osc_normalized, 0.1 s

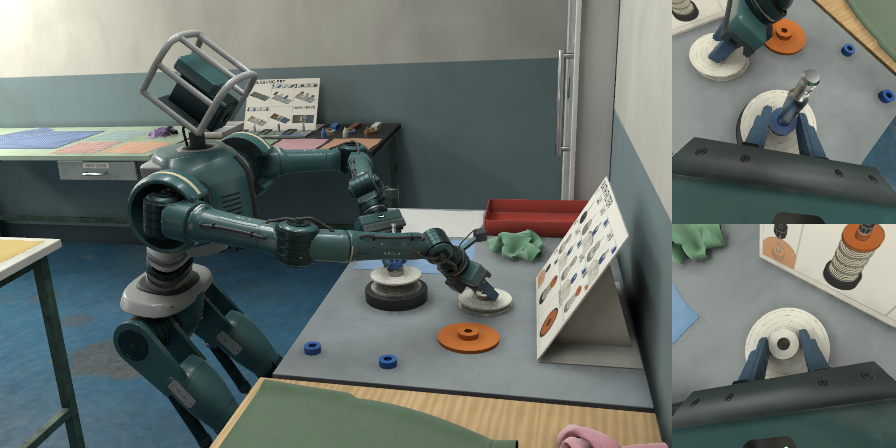R 710 -8 36, 45 54 -71, 76 -64 -1, 42. L 500 7 100, 45 -55 -70, -78 -63 -1, 35. Base. Camera 823 -1546 712, -27 91 -31, 96 27 -6

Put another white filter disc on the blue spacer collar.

[0.000, -0.001, -0.002, 0.000, 0.000, 0.000, 0.31, 0.000, -0.006, -0.009, 0.000, 0.000, 0.000, 0.43, 0.000, 0.000, 0.000]
